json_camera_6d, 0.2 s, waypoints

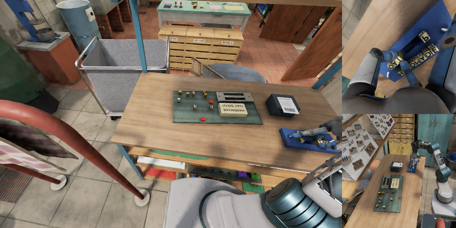R 706 126 656, 0 61 80, 15 -79 60, 16, tips 0 -17 158, 128 0 134, 0 18 158, -128 0 135. Base. Camera 651, 0 -61 -79
{"arm": {"position": [0.706, 0.126, 0.656], "rotation": [-0.988, -0.120, 0.096, 0.153, -0.787, 0.598], "gripper": 0.016, "thumb": [0.000, -0.017, 0.158], "index": [0.128, 0.000, 0.134], "middle": [0.000, 0.018, 0.158], "ring": [-0.128, 0.000, 0.135]}, "base": [0.000, 0.000, 0.000]}

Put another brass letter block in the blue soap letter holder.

{"arm": {"position": [0.706, 0.117, 0.644], "rotation": [-0.988, -0.119, 0.096, 0.153, -0.787, 0.598], "gripper": 0.021, "thumb": [0.000, -0.021, 0.157], "index": [0.128, 0.000, 0.134], "middle": [0.000, 0.020, 0.157], "ring": [-0.127, 0.000, 0.135]}, "base": [0.000, 0.000, 0.000]}
